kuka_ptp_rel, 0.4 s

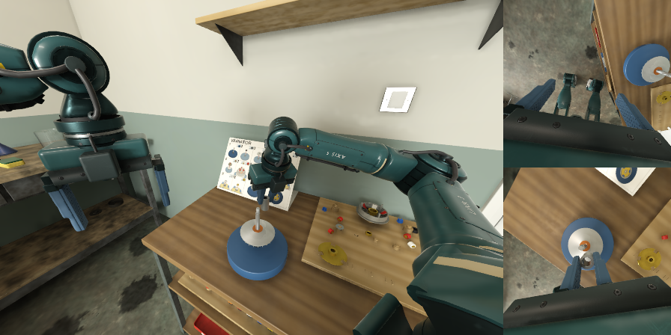R joints 99 66 -80 120 -94 95 64, 436 -281 233, 30 -4 -95, -17 -98 -1, 23. L joints 122 17 -93 87 -60 98 -108, 416 24 332, 0 0 -100, 0 -100 0, 110. Torso joints 316. Base. Head -30 25. Camera 109 -46 517, 79 -45 -42, -50 -87 0

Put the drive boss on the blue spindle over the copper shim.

R: PTP_REL {A1 -0.68, A2 -3.23, A3 -0.41, A4 -3.64, A5 -1.35, A6 -0.46, A7 0.07}
R: GRIP(12.5)
